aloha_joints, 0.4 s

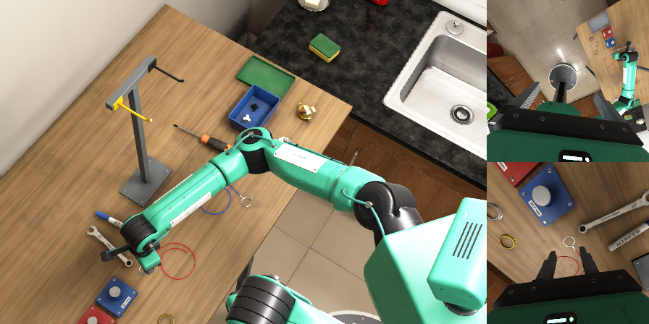R joints 41 53 -46 86 -117 89 -172, 598 -436 67, 0 0 -100, 26 -97 0, 46. L joints 157 0 -129 60 -18 105 -136, 502 -7 739, 0 0 -100, 0 -100 0, 110. Torso joints 793. Camera 650 188 1781, -21 -43 -88, -94 33 6
[2.741, 0.003, -2.249, 1.042, -0.322, 1.829, -2.376, 1.00, 0.718, 0.923, -0.811, 1.508, -2.046, 1.559, -3.005, 0.42, 0.793]

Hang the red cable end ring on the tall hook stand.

[2.741, 0.003, -2.249, 1.041, -0.322, 1.829, -2.376, 1.00, 0.705, 0.909, -0.822, 1.481, -2.067, 1.529, -2.987, 0.42, 0.793]
